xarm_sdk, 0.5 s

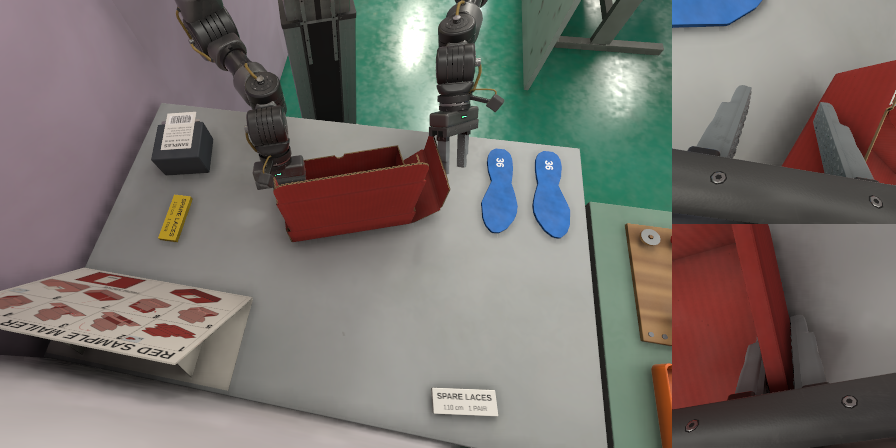R 463 -150 23, 44 0 -90, -1 -100 -1, 13. L 460 236 90, 68 -4 -73, 38 -83 40, 52. Base. Camera 866 -50 798, -40 1 -92, 15 99 -6
right.set_servo_cartesian([462.6, -150.2, 23.3, -179.4, -26.4, -1.1])
right.set_gripper_position(98)
left.set_servo_cartesian([460.3, 236.3, 89.6, 151.5, -33.7, 41.3])
left.set_gripper_position(403)
base.move(0.0, 0.0, 0.0)

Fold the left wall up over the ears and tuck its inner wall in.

right.set_servo_cartesian([464.1, -152.1, 6.1, -180.1, -28.6, -1.1])
left.set_servo_cartesian([456.8, 144.4, 89.1, 148.7, -31.7, 44.4])
left.set_gripper_position(463)
